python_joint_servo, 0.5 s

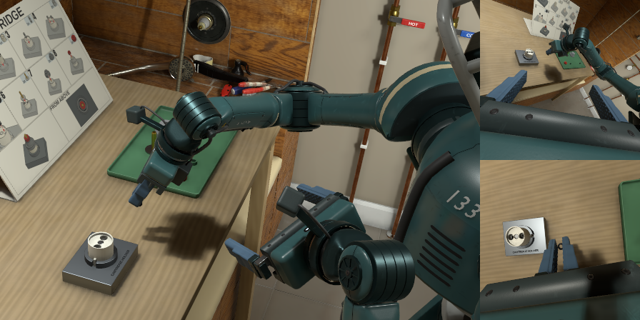R joints 46 50 -41 112 -136 96 56, 513 -295 99, 44 -13 -89, -27 -96 1, 10. L joints 42 20 -20 144 -114 88 36, 340 11 303, 36 -85 -39, -79 -50 35, 110. Torso joints 370. Base. Camera 495 687 870, -13 -81 -57, -99 9 9
right.servo_j([0.799, 0.878, -0.721, 1.950, -2.373, 1.669, 0.981])
right.gripper.move(0.010)
left.servo_j([0.737, 0.351, -0.355, 2.510, -1.982, 1.539, 0.620])
left.gripper.move(0.110)
torso.move(0.370)
base.move(0.000, 0.000, 0.000)

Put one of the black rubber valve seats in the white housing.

right.servo_j([0.927, 0.626, -0.856, 1.812, -2.470, 1.718, 1.020])
right.gripper.move(0.008)
left.servo_j([0.742, 0.349, -0.355, 2.509, -1.981, 1.541, 0.623])
torso.move(0.368)
